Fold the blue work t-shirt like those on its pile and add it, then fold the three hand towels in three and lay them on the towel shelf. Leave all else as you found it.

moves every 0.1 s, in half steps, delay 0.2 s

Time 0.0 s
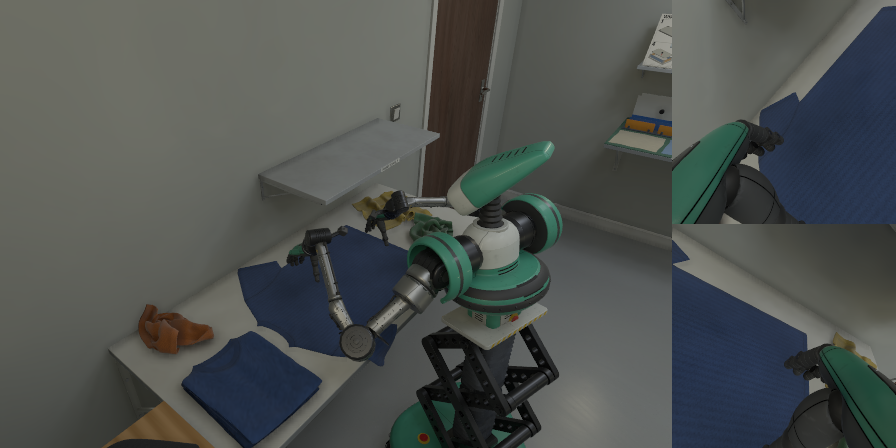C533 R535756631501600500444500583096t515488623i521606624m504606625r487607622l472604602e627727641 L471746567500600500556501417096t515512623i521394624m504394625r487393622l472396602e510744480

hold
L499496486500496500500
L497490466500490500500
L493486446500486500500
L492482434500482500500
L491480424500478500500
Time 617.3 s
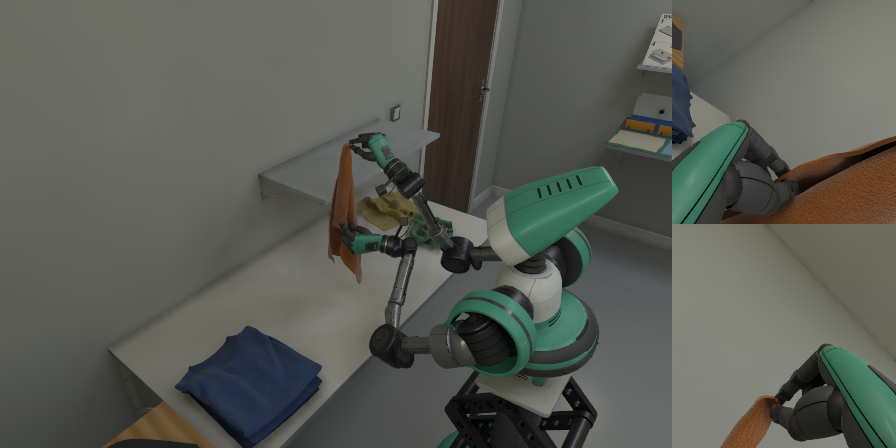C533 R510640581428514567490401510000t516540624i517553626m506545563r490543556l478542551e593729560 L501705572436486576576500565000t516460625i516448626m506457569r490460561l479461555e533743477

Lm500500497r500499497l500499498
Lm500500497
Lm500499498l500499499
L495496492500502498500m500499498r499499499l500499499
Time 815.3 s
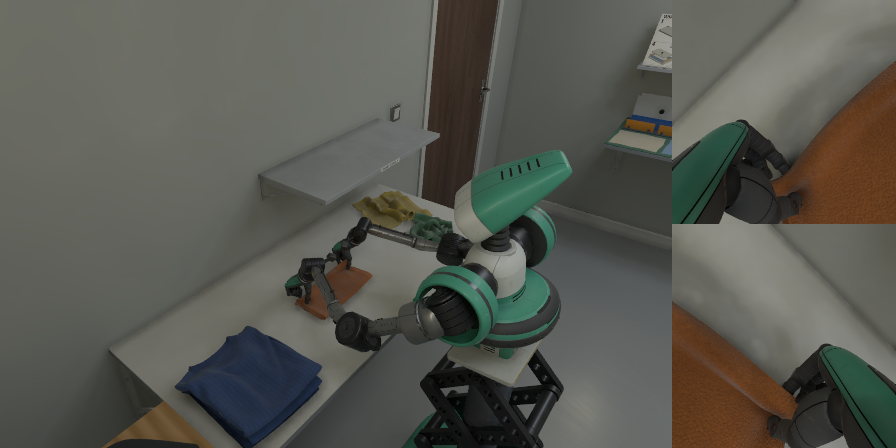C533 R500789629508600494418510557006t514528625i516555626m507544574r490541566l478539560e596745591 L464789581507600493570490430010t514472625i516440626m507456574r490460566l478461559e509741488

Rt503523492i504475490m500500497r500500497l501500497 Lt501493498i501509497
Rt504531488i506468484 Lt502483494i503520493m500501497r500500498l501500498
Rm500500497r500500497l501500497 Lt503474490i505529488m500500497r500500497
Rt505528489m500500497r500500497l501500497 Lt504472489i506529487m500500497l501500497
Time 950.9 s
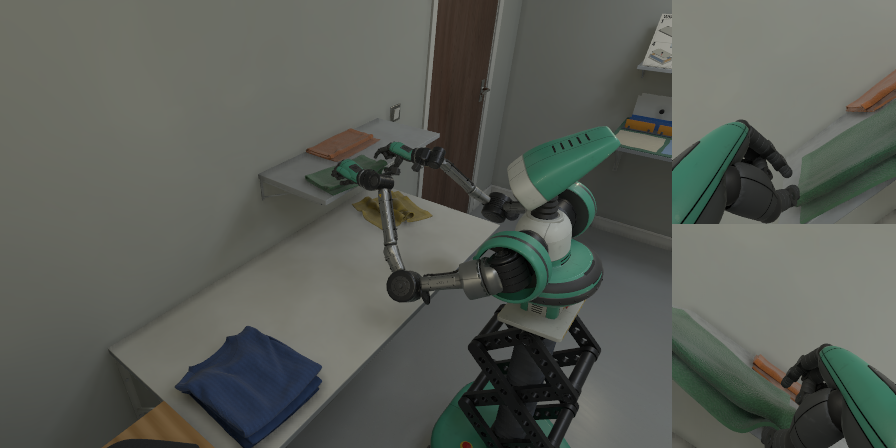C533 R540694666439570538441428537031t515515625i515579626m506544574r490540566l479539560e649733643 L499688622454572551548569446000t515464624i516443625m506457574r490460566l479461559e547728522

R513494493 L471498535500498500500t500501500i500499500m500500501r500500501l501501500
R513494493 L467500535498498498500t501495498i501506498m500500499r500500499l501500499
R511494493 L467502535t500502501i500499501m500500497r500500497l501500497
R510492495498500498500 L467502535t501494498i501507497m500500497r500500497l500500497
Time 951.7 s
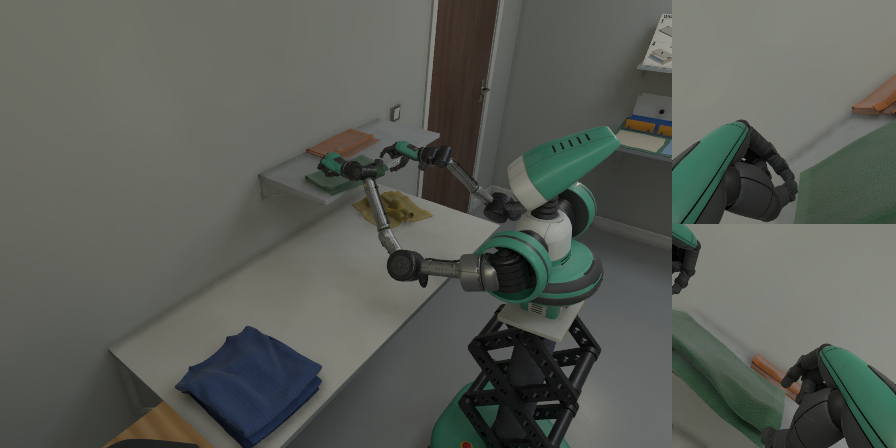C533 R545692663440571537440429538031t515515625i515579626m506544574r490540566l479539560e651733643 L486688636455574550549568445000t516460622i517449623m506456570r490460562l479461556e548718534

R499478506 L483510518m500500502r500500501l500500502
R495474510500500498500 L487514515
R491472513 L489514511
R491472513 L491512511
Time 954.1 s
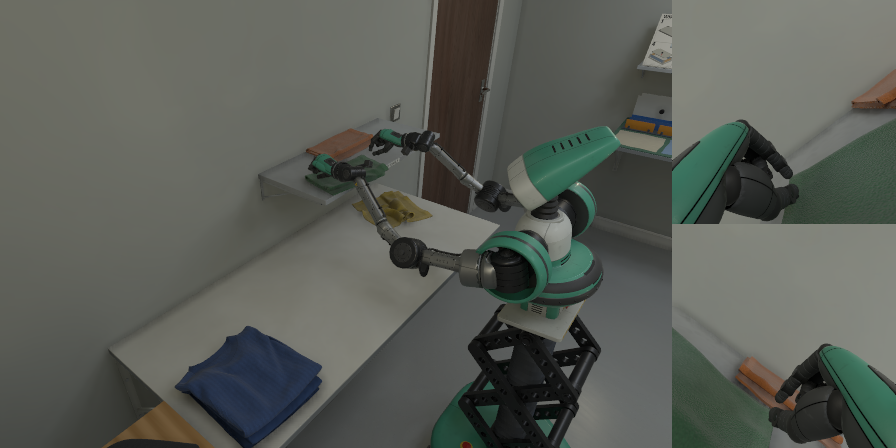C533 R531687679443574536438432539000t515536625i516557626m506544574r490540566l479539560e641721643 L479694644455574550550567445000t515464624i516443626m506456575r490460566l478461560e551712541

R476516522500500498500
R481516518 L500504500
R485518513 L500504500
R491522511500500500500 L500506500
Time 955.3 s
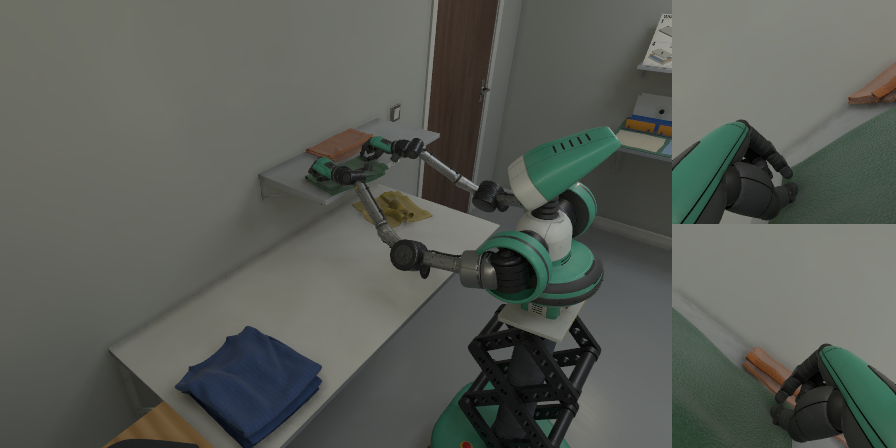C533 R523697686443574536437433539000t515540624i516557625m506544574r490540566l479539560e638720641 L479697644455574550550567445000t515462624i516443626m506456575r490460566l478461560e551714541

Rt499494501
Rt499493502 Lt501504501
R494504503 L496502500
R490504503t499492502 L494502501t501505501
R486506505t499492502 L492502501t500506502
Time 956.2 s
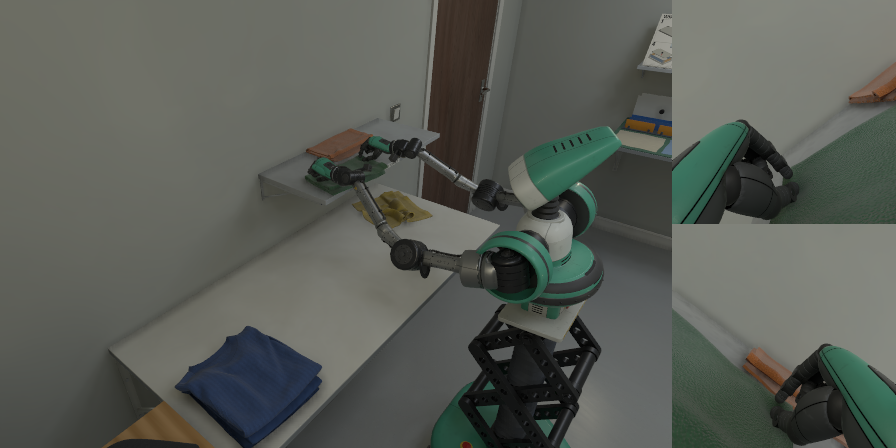C533 R522697687443574536437433539000t515537624i516557625m506544574r490540566l479539560e637718640 L478697644455574550550567445000t516463624i516443626m506456575r490460566l478461560e551714541

R476508506 L486504499
R476508506t500493502 L486504499
R478508506 L484504499
R481510508t501493502 L484506499t498505501
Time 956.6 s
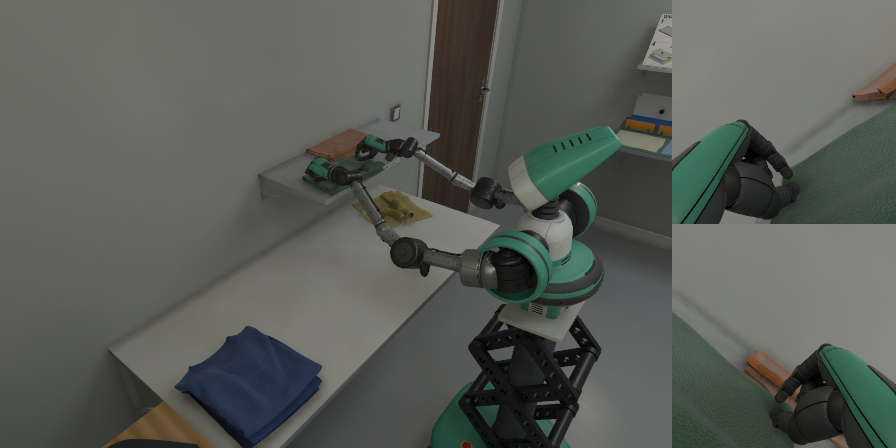C533 R518697688443574536437433539000t514537624i516557625m506544574r490540566l479539560e634715639 L476697644455574550550567445000t516463624i516443626m506456575r490460566l478461560e551712541

R481510508 L488506499
R482510506 L488504501t498505501
R484510505 L488504501t498505501
hold
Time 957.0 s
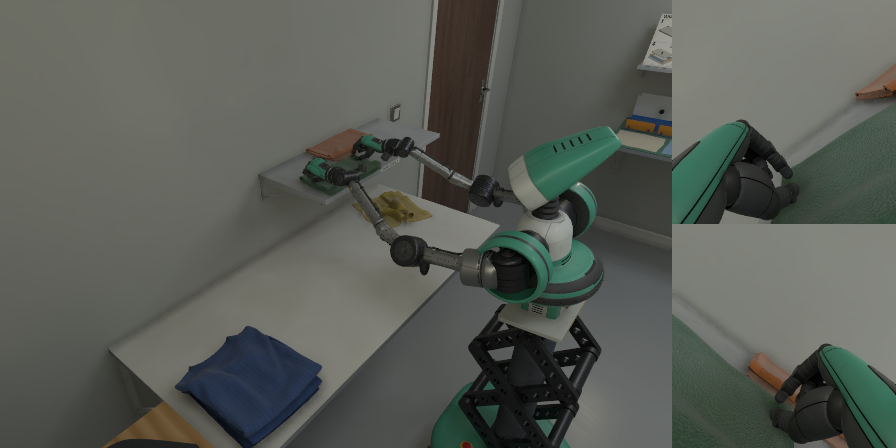C533 R515696689443574536437433539000t514536625i516557625m506544574r490540566l479539560e631711637 L474697643455574550550567445000t516464624i516443626m506456575r490460566l478461560e551711541

Lt498505501
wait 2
R494510505t502493501 L494506503
R493510507 L492504505
R491508507 L492504505
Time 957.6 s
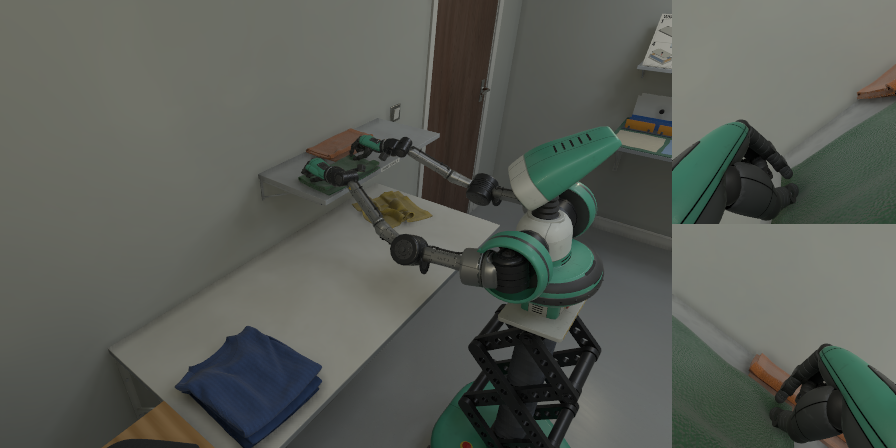C533 R513696689443574536437433539000t515536625i516557625m506544574r490540566l479539560e629710636 L473697643455574550550567445000t515464624i516443626m506456575r490460566l478461560e551710541

L492504505
R494508505t500493502
hold
L496504502
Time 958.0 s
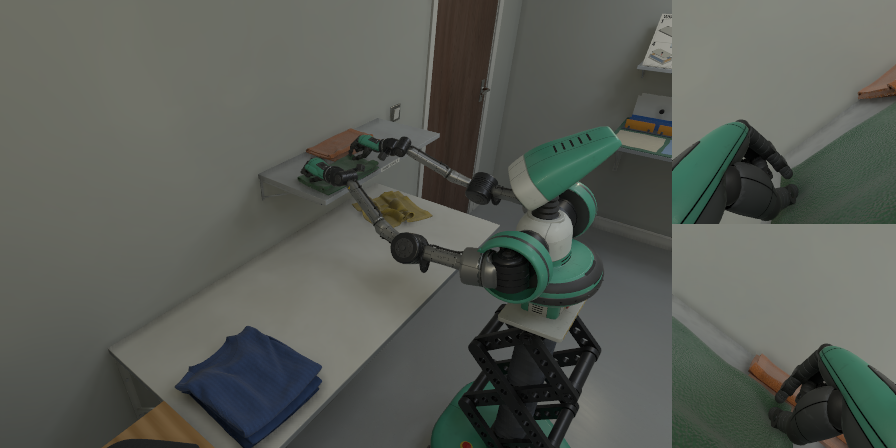C533 R512696690443574536437433539000t516536624i516557625m506544574r490540566l479539560e629708635 L472697644455574550550567445000t514464625i516443626m506456575r490460566l478461560e551709542

Rt499494501 Lt500504501
R496508502 L496502502
R498496502500500500500 L496490502t500504500
R500480500500500502500 L500476500502500502500t500503500
R504470498502500504500t499495501 L504468496504500504500
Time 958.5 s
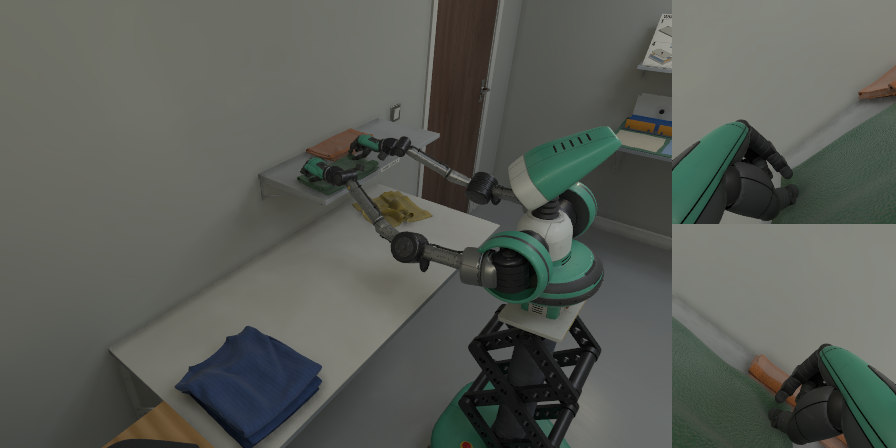C533 R512696690443574536437433539000t516535625i516557625m506544574r490540566l479539560e629708635 L472697644455574550550567445000t514465625i516443626m506456575r490460566l478461560e551708542

R509466493502500504500 L509466491504500504500t501499500
R521468484t500503499 L520466482t501497500
R534470477t500505499 L532470475
R548476470t500505499 L543476464t500497500
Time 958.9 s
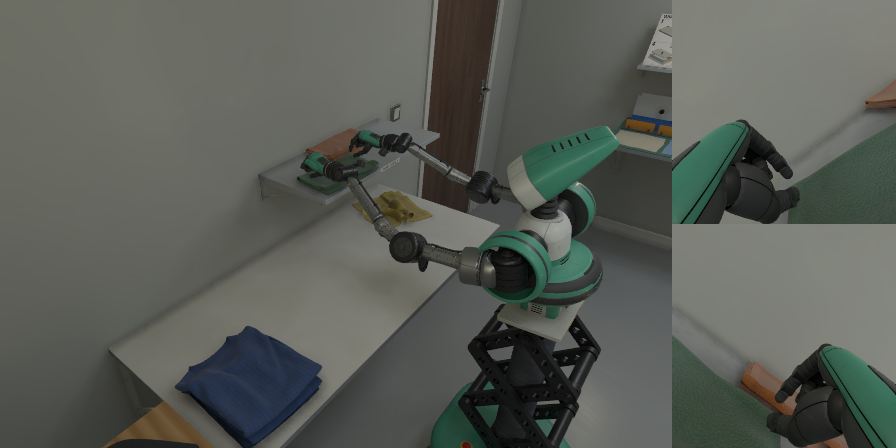C533 R513690689442572536439431538005t515530626i516557625m506544574r490540566l479539560e629707636 L473690643454572552548569447002t514467625i516443626m506456575r490460566l478461560e551708542

R557478465 L552480455e484542457
R565484458500500500500t500502500 L558484449t500499500e484542451
R568486456 L561490446
R569492458 L560494449498500498500
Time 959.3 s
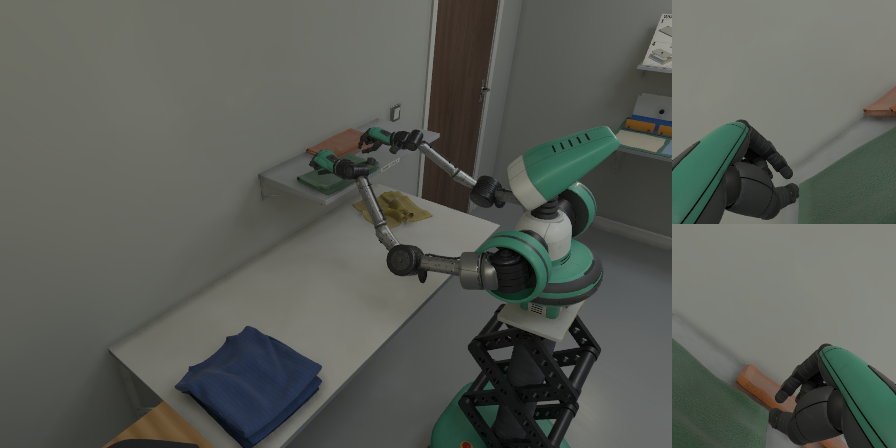C533 R523686682441572537439431538000t515535625i516557625m506544574r490540566l479539560e635714640 L482686635453572552548570447000t515464625i516443626m506456575r490460566l478461560e548715535

R567496462498500496500e542526520 L556498453496500496500
R563502466495500494500 L554500455493500495500
R561502466495500494500 L552502457
R561504468495500494500 L548504458495502494500
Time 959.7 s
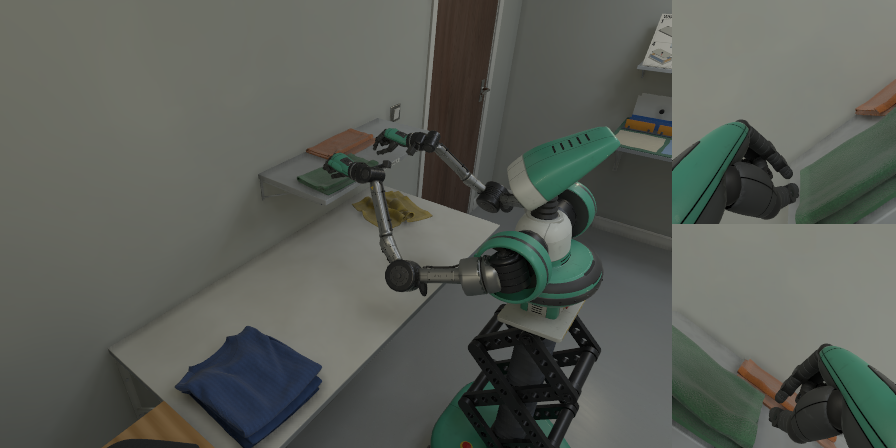C533 R539685673442573536438432539000t515536625i516557625m506544574r490540566l479539560e645723645 L496685623454573550549568446000t515464625i516443626m506456575r490460566l478461560e546723525

R562506470495498494500 L547508460493502495500
R558508473495498494500 L545508462
R554508477497500494500 L543508464496500496500
R550510479497500494500 L537512469495500494500
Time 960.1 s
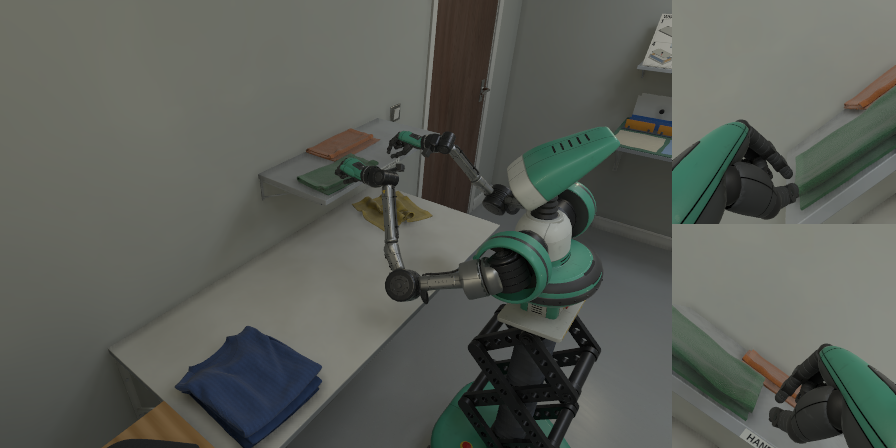C533 R550686667444576534436434540000t515536625i516557625m506544574r490540566l479539560e651727647 L504686615456576548551565444000t515464625i516443626m506456575r490460566l478461560e546726521

R545512482497500494500 L532512471
R537512485 L528512475496500496500
R531510487498500496500 L522510480
R519506492 L513506489
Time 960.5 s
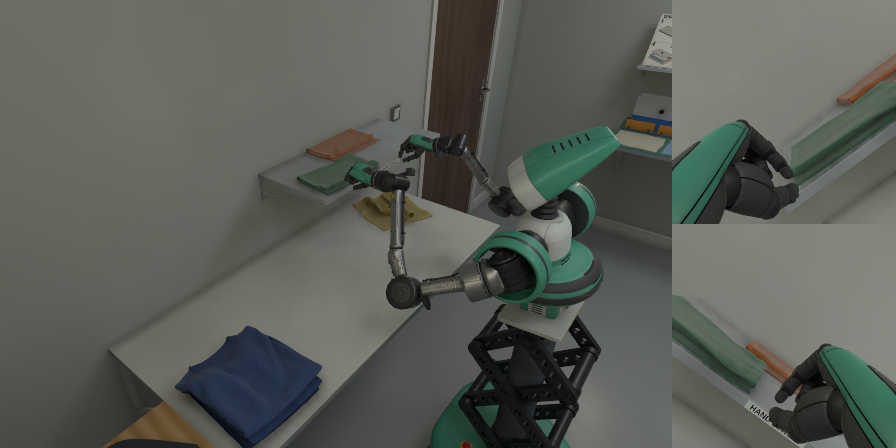C533 R560688663447578533434437541000t515536625i516557625m506544574r490540566l479539560e657730648 L512688609458578547552563443000t515464625i516443626m506456575r490460566l478461560e546730516

hold
hold
hold
hold
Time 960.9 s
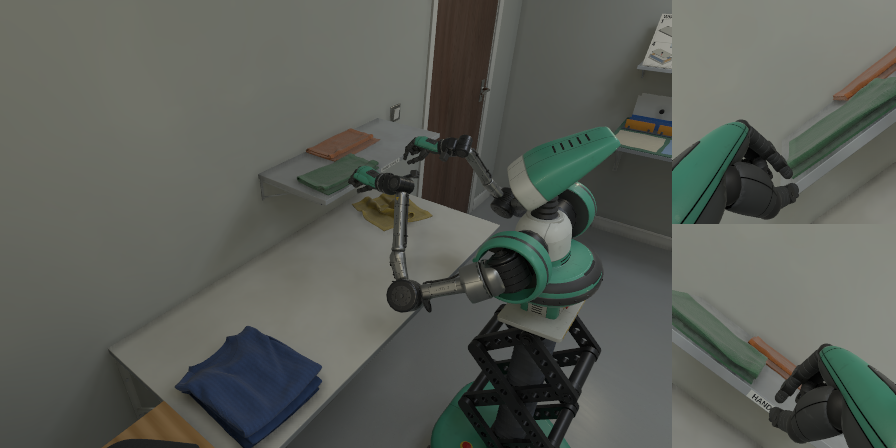C533 R564690662448579533433438541000t515536625i516557625m506544574r490540566l479539560e660731648 L514689607458579546553562442000t515464625i516443626m506456575r490460566l478461560e546731514

R510514497498500498500t500498500i500503500 L503514492498496496500t500502500i500498500
R520530494495500494500t500492500i499508500 L505530484495492494500t500508500i499492500
R530542493495498492500t500487500i499513500 L506546477493488493500t500513500i499487500
R533548491495498490500t500483500i499516500 L506552475491484491500t500517500i499483500
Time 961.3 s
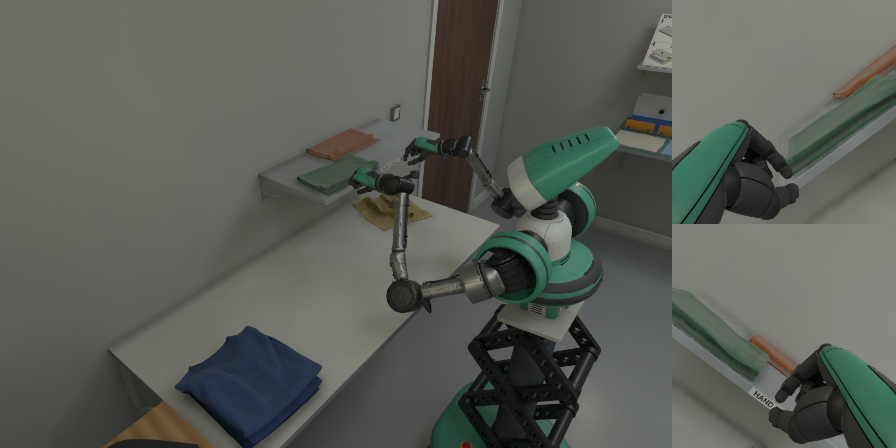C533 R565693661449580532432440542003t515534625i516560625m506544574r490540566l479539560e662733648 L515693605459580543556560442003t515466625i516440626m506456575r490460566l478461560e547732513

R537556491493498489500 L505562471491482489500e506518477
R537562491493498489500i500507500e550522498 L507566467491480487500e508518475
R539568488493498487500 L507572465489478487500
R539570488493498485500 L505576465487478485500
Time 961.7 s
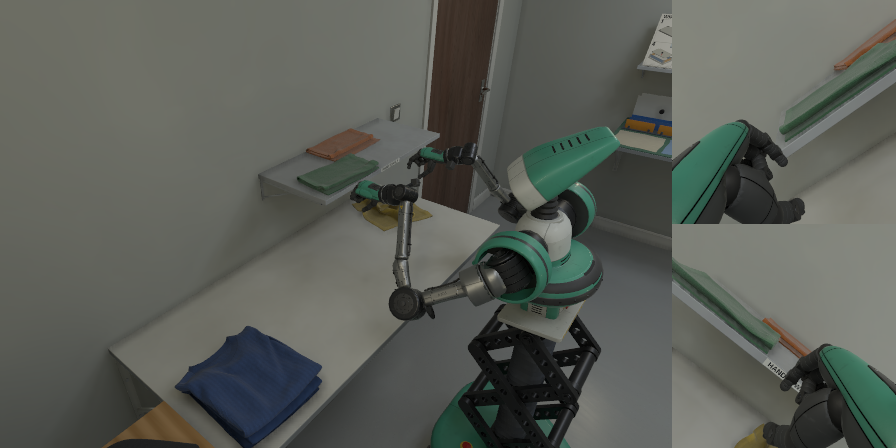C533 R572703660454584528428446544026t515519625i515575625m506544574r490540566l479539560e668737648 L515703600460585535565553446026t515481625i515424626m506456575r490460566l478461560e548735510

R535572489491498485500 L503580466486476483500
R531574489491498485500 L501582468488476483500
R529574489491496485500 L499582468490474483500
R527574490491494485500 L497582468492472483500
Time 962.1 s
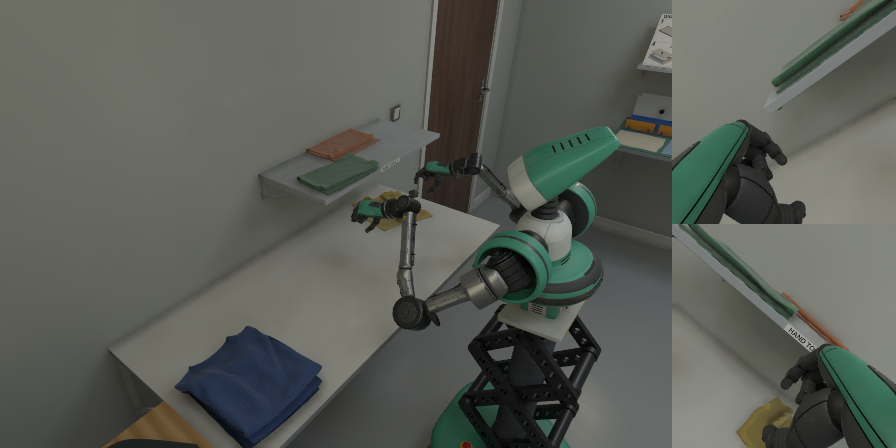C533 R581720657463591522422458545028t515517625i515576625m506544574r490540566l479539560e681743646 L517722591466592520580539455028t515483625i515423626m506456575r490460566l478461560e551742504

R523572490493494485500 L495580470494472482500
R521570490493496485500 L495580470494472482500
R519566492493496485500 L496576472494472482500
R517564492493496487500 L496574474495474484500e515516491
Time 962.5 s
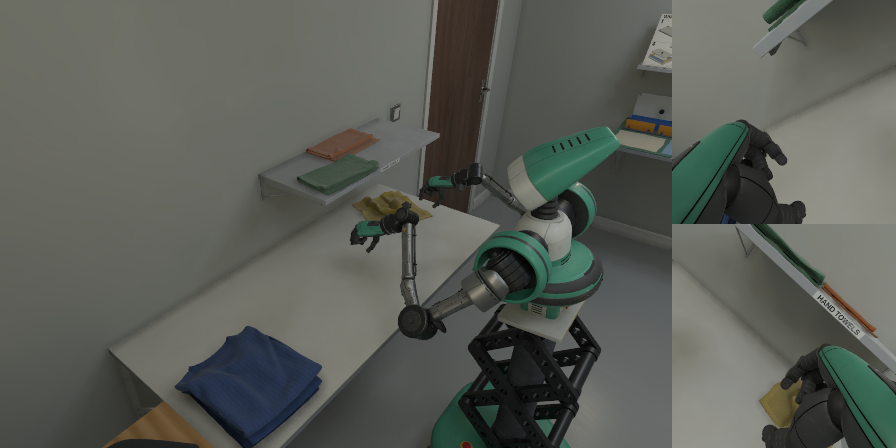C533 R585733655471595516417467544028t515517625i515576625m506544574r490540566l479539560e688745643 L516737585474596512591528469028t515483625i515423626m506456575r490460566l478461560e555746502

R513560493493496489500 L494568476495476484500
R511556493495496488500 L492564477495478486500
R510548495495496488500 L494556480497480486500
R508544497495496490500 L495550484497482488500
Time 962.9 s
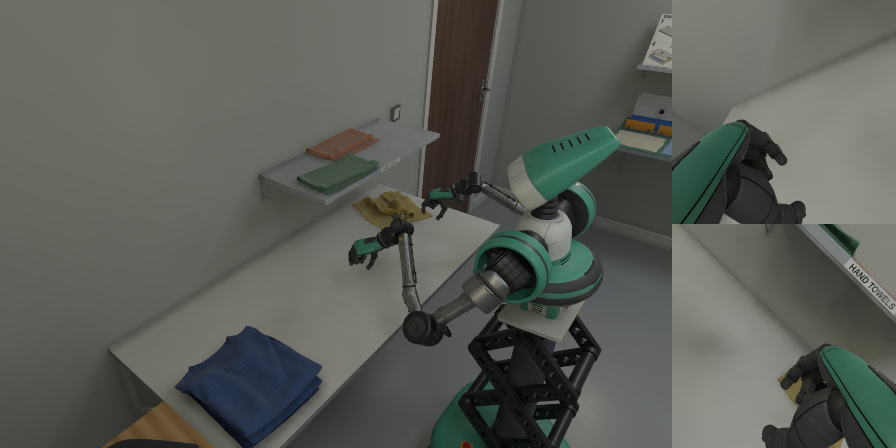C533 R589747653480597510413477544028t515517625i515576625m506544574r490540566l479539560e694747641 L515752580484599504598516486028t515483625i515423626m506456575r490460566l478461560e558750500

R504536498495496492500 L495542488497484490500
R504530498495498492500 L495534490497486492500
R502516498 L495518494
R500504498500500498500
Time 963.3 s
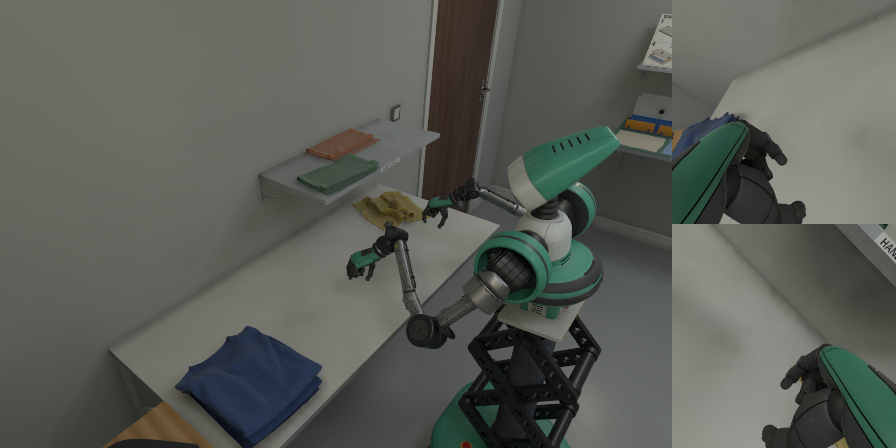C533 R591756652486599506410485542028t515517625i515576625m506544574r490540566l479539560e696748639 L515763577492600501600508498028t515483625i515423626m506456575r490460566l478461560e561753500

L500500500500500500500
R500498500
hold
B501495500
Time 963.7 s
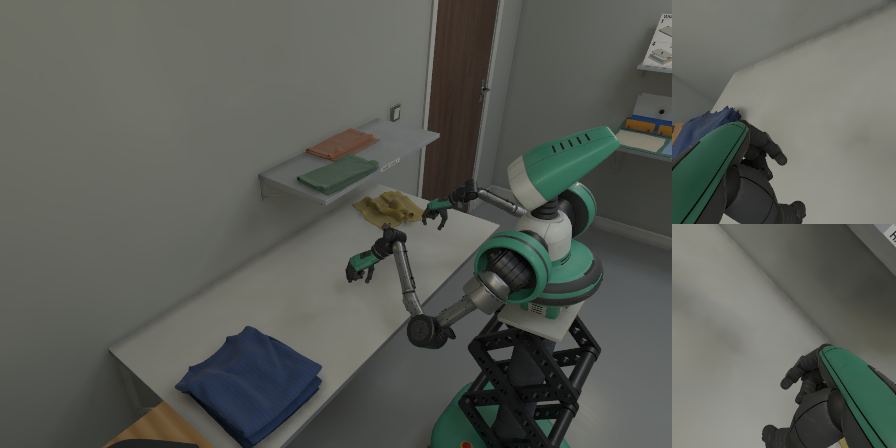C533 R591757652488599506410486542028t515517625i515576625m506544574r490540566l479539560e696748639 L514764576493600500600507500028t515483625i515423626m506456575r490460566l478461560e562754500

B502487500
L502498502 B504478500
B506469501
B508460501
B509452501
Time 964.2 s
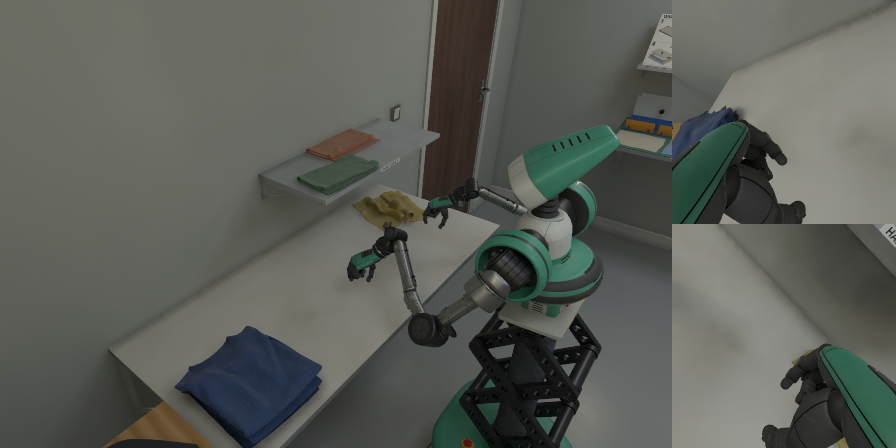C533 R593757655488599506410486542028t515517625i515576625m506544574r490540566l479539560e698748643 L516764579493600501600507500028t515483625i515423626m506456575r490460566l478461560e564754504

B511445500
B512439501
B513435501
B513432501
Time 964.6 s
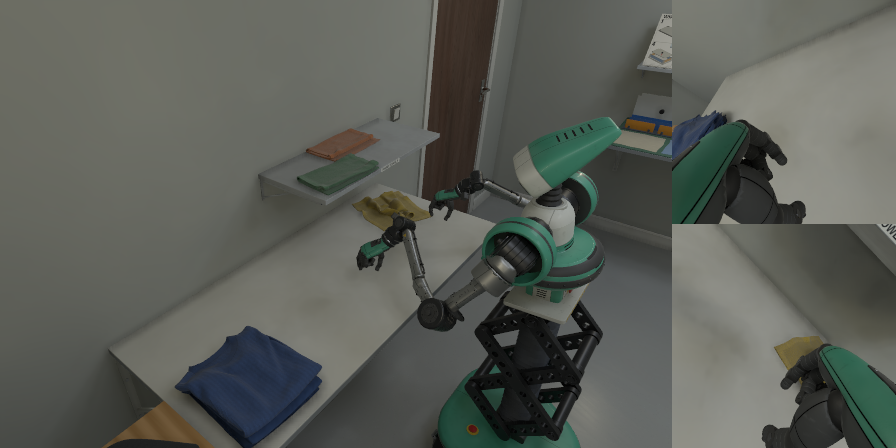C533 R602757673488599506410486542028t515517625i515576625m506544574r490540566l479539560e708748661 L526764597493600500600507500028t515483625i515423626m506456575r490460566l478461560e574754521

B514430501
B514429501
B514429501
B513431501
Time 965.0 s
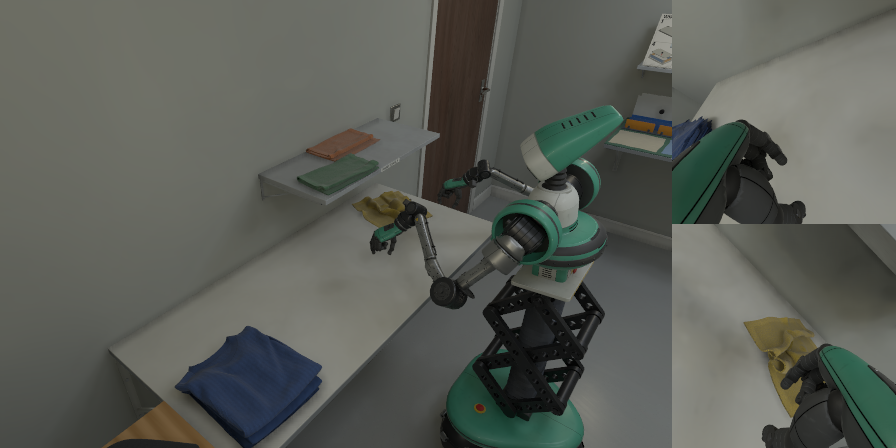C533 R616757698488599506410486541028t515517625i515576625m506544574r490540566l479539560e721748686 L539764622493600500600507501028t515483625i515423626m506456575r490460566l478461560e587754546

B513434501
B512439501
B511444501
B509450501
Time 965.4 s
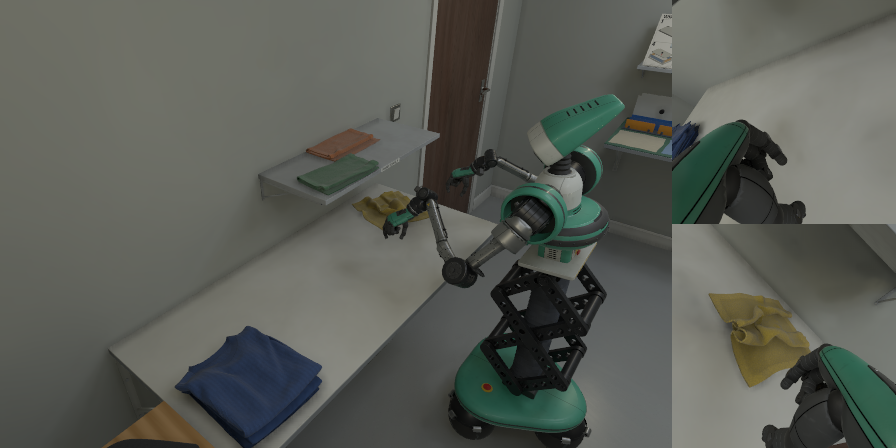C533 R631757727488599506410486541028t515517625i515576625m506544574r490540566l479539560e738748718 L555764650493600500600507501028t515483625i515423626m506456575r490460566l478461560e605754577

B508458500
B507466500
B505475500
B503484501
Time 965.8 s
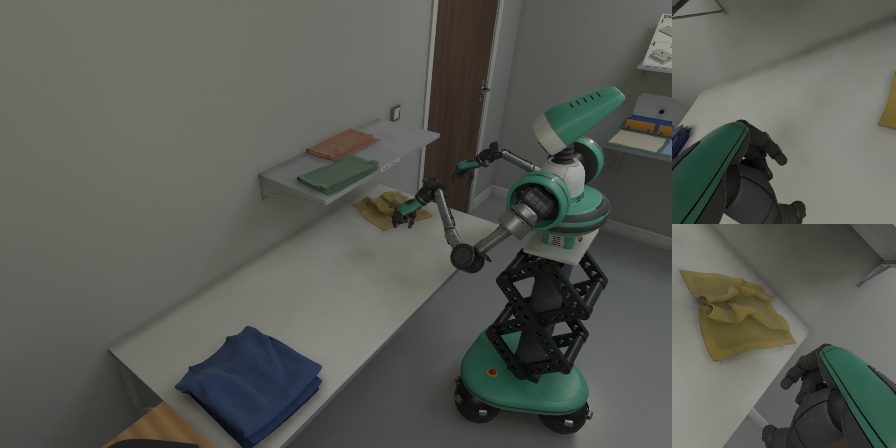C533 R641757745487599505410486541028t515517625i515576625m506544574r490540566l479539560e746748734 L565764668493600500600507501028t515483625i515423626m506456575r490460566l478461560e613754594

hold
hold
hold
L493506509500496498500 B500499500
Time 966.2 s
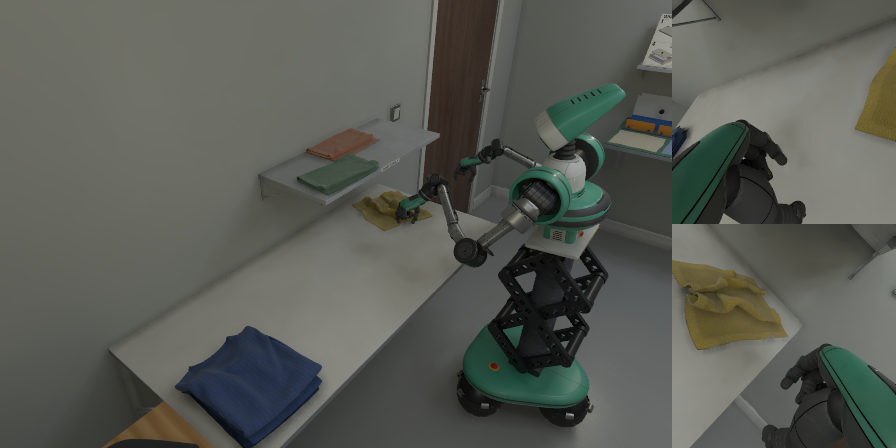C533 R643757750487599505410486541028t515517625i515576625m506544574r490540566l479539560e748748738 L568764673493600500600507501028t515483625i515423626m506456575r490460566l478461560e616754597

L490512525500492498500
L485518537500488498500
L479524540500486496500
L474528542501482494500
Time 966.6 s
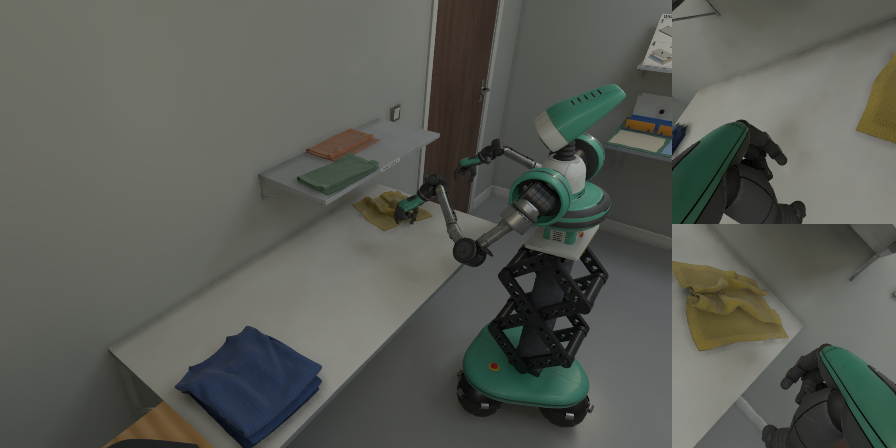C533 R643757749488599506410486541028t515517625i515576625m506544574r490540566l479539560e748748738 L566766674494600500600506504028t515483625i515423626m506456575r490460566l478461560e616754600

L472530547502480496500
L472532551502480496500
L473534553502482496500
L470534551502482498500
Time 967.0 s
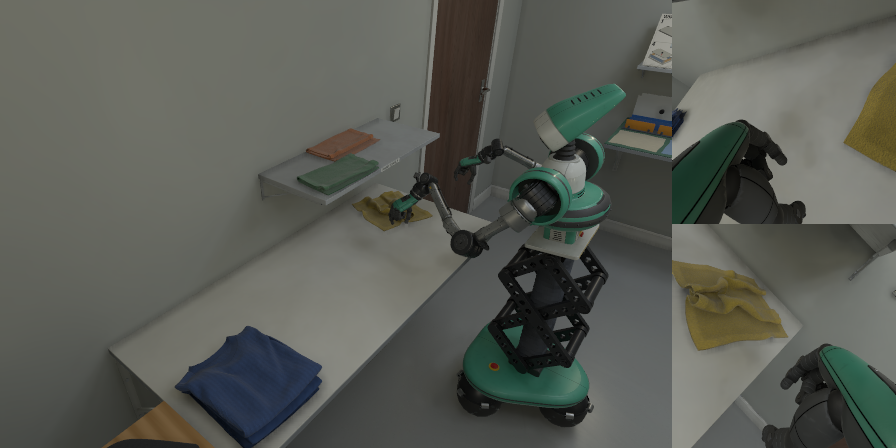C533 R643757749488599506410486541028t515517625i515576625m506544574r490540566l479539560e748748738 L561772685498600500598502518028t515483625i515423626m506456575r490460566l478461560e616751615

L470532547502482500500
L472530543500484500500
L475528538500486502500
L481524532500490502500
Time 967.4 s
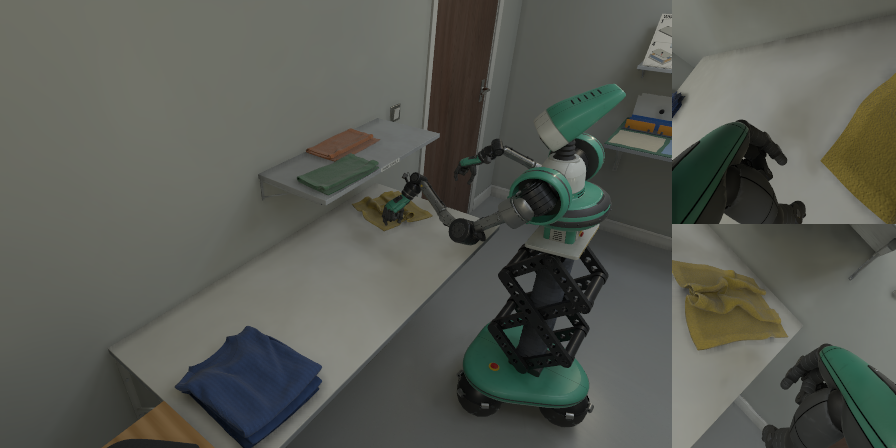C533 R643757749488599506410486541028t515517625i515576625m506544574r490540566l479539560e748748738 L555778694501600500596499529028t515483625i515423626m506456575r490460566l478461560e617747626

L484518524502492502500
L491510513
hold
hold
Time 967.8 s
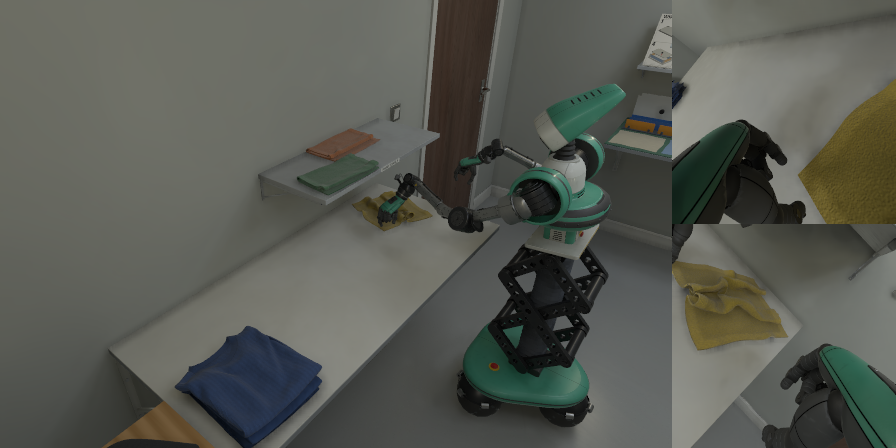C533 R643757749488599506410486541028t515517625i515576625m506544574r490540566l479539560e748748738 L551784701500600500593500537028t515483625i515423626m506456575r490460566l478461560e617741636

hold
hold
hold
L498500500
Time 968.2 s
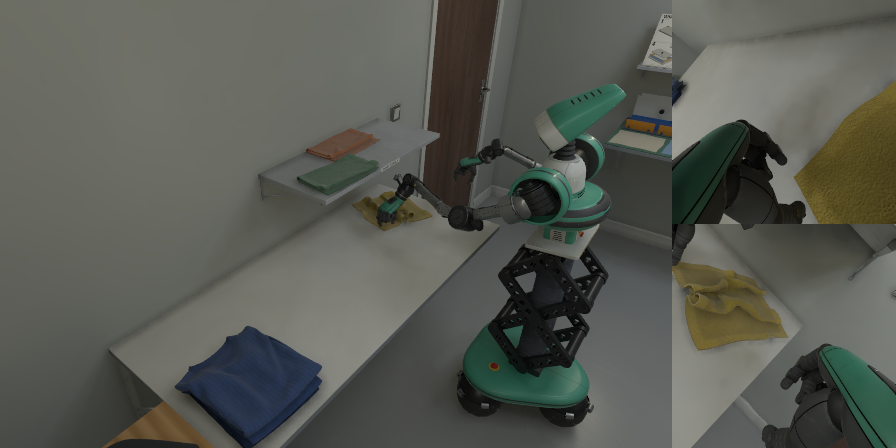C533 R643757749488599506410486541028t515517625i515576625m506544574r490540566l479539560e748748738 L551784702500600501593500537028t515483625i515423626m506456575r490460566l478461560e618741636

hold
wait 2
L495502507500496500500
L491506511500492500500
L489510515500488500500
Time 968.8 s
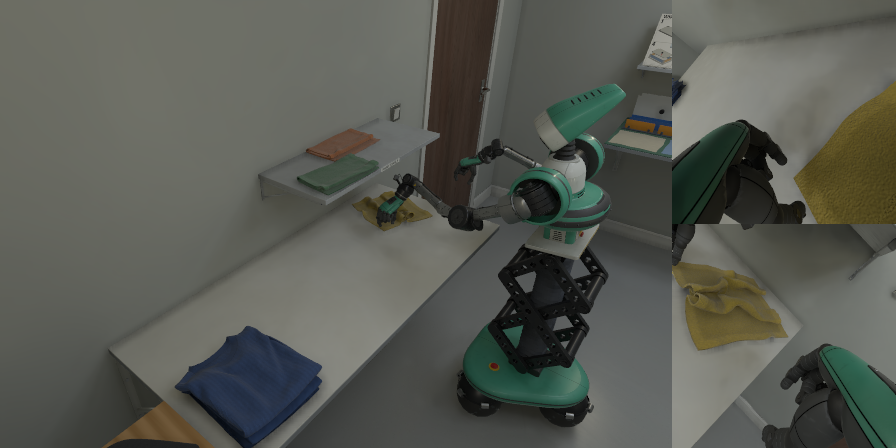C533 R643757749488599506410486541028t515517625i515576625m506544574r490540566l479539560e748748738 L550784702500600501593500538028t515483625i515423626m506456575r490460566l478461560e618740637

L491514513500486500500
L495516508
L498518504
L500520502
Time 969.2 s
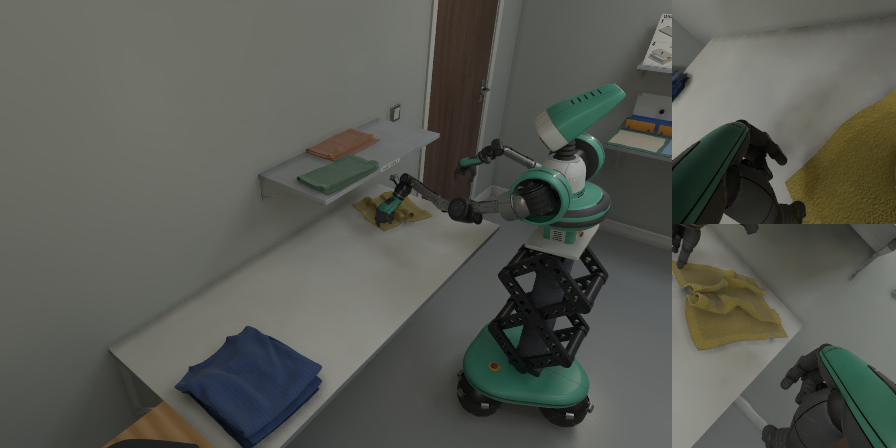C533 R643757749488599506410486541028t515517625i515576625m506544574r490540566l479539560e748748738 L548787704500600501590500544028t515483625i515423626m506456575r490460566l478461560e618734643

L500516502
L500510500
hold
Lt501500500
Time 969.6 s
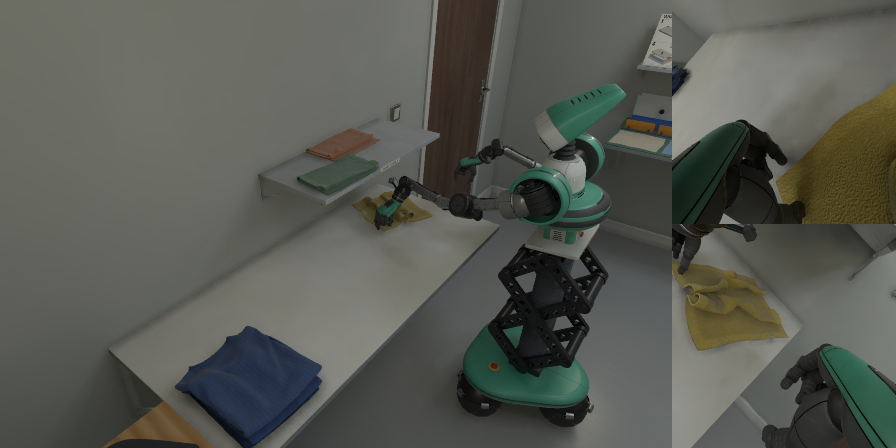C533 R643757749488599506410486541028t515517625i515576625m506544574r490540566l479539560e748748738 L548790705500600501589500545028t514483625i515423626m506456575r490460566l478461560e619732646

hold
Lt501496500i500503500
L502506498t501495500i500506500e494498499
L502506500e494496499
L502506498t501495500i500506500e494498499
